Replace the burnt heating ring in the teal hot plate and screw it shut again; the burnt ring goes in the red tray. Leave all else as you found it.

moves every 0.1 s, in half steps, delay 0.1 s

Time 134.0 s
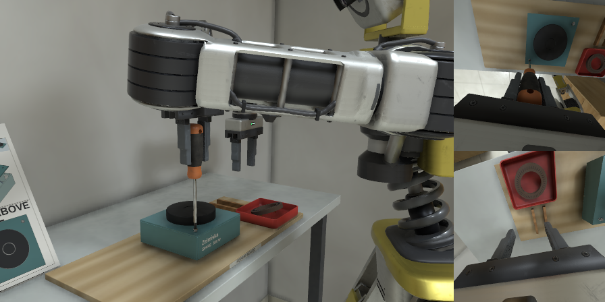C512 R511568506500600501442500419060e566510552 L483547433500600500570500572033e481505362

L501494502500410500500
L501498502500390500500
L501500502500386500500e502484496
L501500502498386501500
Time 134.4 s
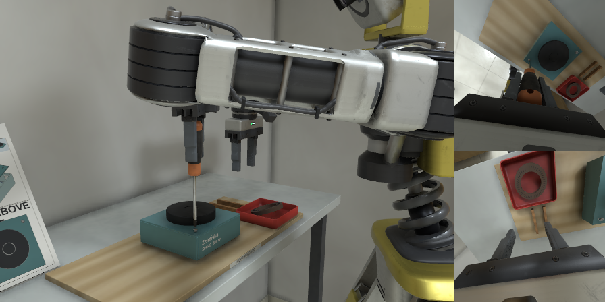C512 R511568506500600501442500419060e566510552 L483546433500600500501500600033e481502362

L501498502498386501500
L499500503500386500500
L498500501500386500500e503482498
L498500501500386500500
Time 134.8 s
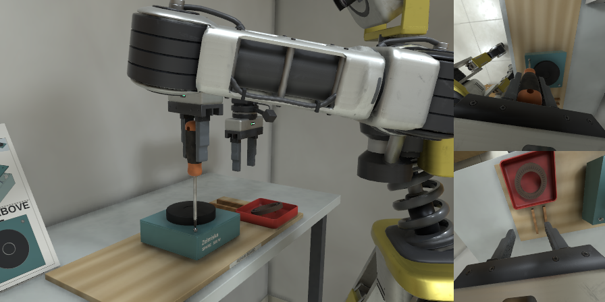C512 R511568506500600501442500419060e566510552 L483546434500600500424500565033e482499362

L498498501500386500500
L498498501499386498500
L500500500499386498500e503484498
L500500500500386500500
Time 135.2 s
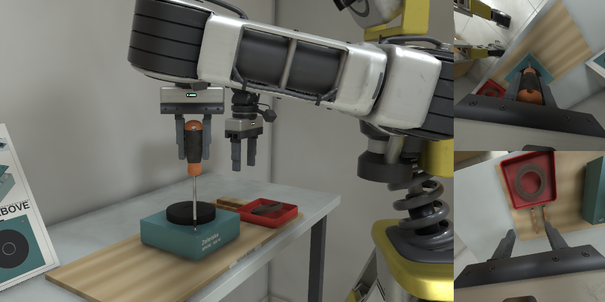C512 R511568506500600501442500419060e566510552 L483546434500600500401500484033e482496362

L497500499500386500500
L497500499500386500500e504482500
L497498499500386500500
L499498498500386500500
